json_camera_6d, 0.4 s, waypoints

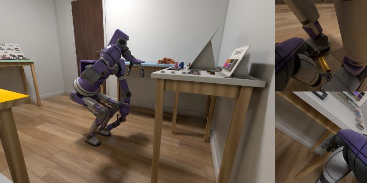R -17 -118 898, -2 97 26, 91 13 -40, 96, tips 15 -12 123, 21 106 124, 4 106 125, -13 107 122. L -345 446 1513, -46 63 63, 72 -15 67, 23, tips 25 -38 124, 22 -109 123, 6 -44 75, -10 -40 66. Base. Camera 929, 2 -97 -26
{"right": {"position": [-0.017, -0.118, 0.898], "rotation": [0.422, -0.223, 0.879, 0.906, 0.127, -0.403], "gripper": 0.096, "thumb": [0.015, -0.012, 0.123], "index": [0.021, 0.106, 0.124], "middle": [0.004, 0.106, 0.125], "ring": [-0.013, 0.107, 0.122]}, "left": {"position": [-0.345, 0.446, 1.513], "rotation": [-0.520, -0.761, 0.387, 0.722, -0.151, 0.675], "gripper": 0.023, "thumb": [0.025, -0.038, 0.124], "index": [0.022, -0.109, 0.123], "middle": [0.006, -0.044, 0.075], "ring": [-0.010, -0.040, 0.066]}, "base": [0.000, 0.000, 0.000]}

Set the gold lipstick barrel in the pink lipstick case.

{"right": {"position": [-0.017, -0.118, 0.898], "rotation": [0.422, -0.223, 0.879, 0.906, 0.127, -0.403], "gripper": 0.096, "thumb": [0.015, -0.012, 0.123], "index": [0.021, 0.106, 0.124], "middle": [0.004, 0.106, 0.125], "ring": [-0.013, 0.107, 0.122]}, "left": {"position": [-0.341, 0.444, 1.519], "rotation": [-0.530, -0.761, 0.375, 0.730, -0.185, 0.658], "gripper": 0.023, "thumb": [0.025, -0.038, 0.124], "index": [0.022, -0.108, 0.123], "middle": [0.006, -0.043, 0.075], "ring": [-0.010, -0.040, 0.067]}, "base": [0.000, 0.000, 0.000]}
